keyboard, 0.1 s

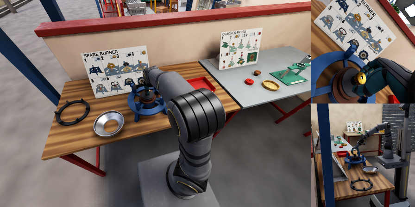R -49 494 506, -1 100 -2, -19 2 98, 37, tips 13 14 105, 18 64 106, 3 64 106. Base. Camera 1456, 0 77 64, 100 0 0

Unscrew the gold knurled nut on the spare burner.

> d1 e11
